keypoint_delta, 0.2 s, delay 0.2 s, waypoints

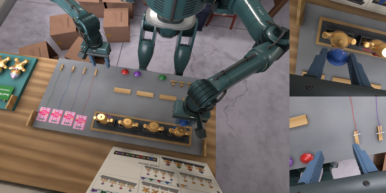R -204 638 404, -3 98 -18, -99 0 16, 57. L 151 587 118, -2 99 -16, -99 1 16, 41. Base. Camera 746, 0 94 35, 100 -1 0

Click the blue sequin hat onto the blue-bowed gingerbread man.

R506501499504499500495499501 L499500495510500498491500501 B500501500
